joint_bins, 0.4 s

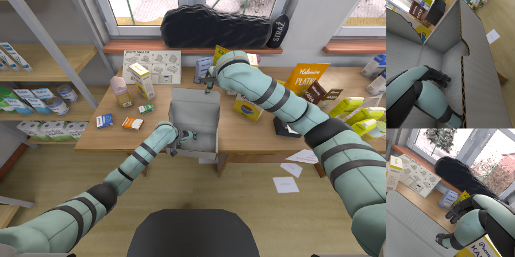R joints 64 35 -42 106 61 -103 104, 560 -50 1061, 22 23 -95, 98 -7 21, 31, tips 13 17 104, 17 61 105, 3 61 105. L joints 30 12 -31 84 51 -70 -10, 496 32 772, 17 8 -98, -48 88 -1, 80, tips 10 7 104, 17 -87 105, 3 -83 105. Torso joints 277. Base. Head 0 48. Camera 113 0 1397, 60 0 -80, 0 -100 0

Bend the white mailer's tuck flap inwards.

130 123 127 119 122 126 136 100 128 128 128 128 128 128 128 129 128 128 128 128 128 128 128 128 254 128 128 128 128 128 128 128 128 128 128 128 128 128 128 128
